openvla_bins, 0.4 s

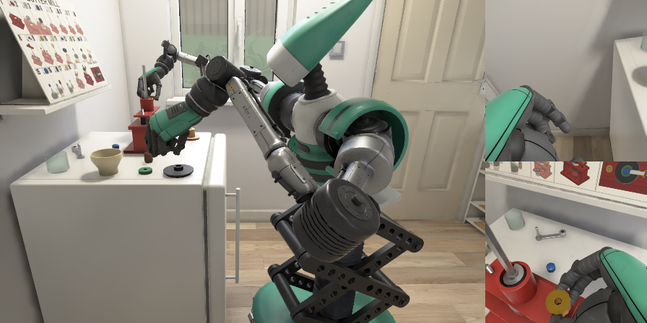R -347 -242 1228, 22 94 -26, -96 17 -21, 19, tips 15 29 124, 23 65 126, 6 60 123, -10 43 56, -22 42 50. L -169 -23 713, -19 71 67, 92 -11 37, 18, tips 15 -23 124, 15 -70 126, 7 -43 74, -10 -40 66, -22 -39 60. Base. Camera 1219, 2 -94 -35

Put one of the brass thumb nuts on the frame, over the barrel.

127 134 129 128 128 128 10 128 128 128 128 128 128 128 128 128 128 128 128 128 128 128 128 128 128 128 128 128 50 128 128 128 128 128 128 128 128 128 128 128 128 128 128 128 128 128 128
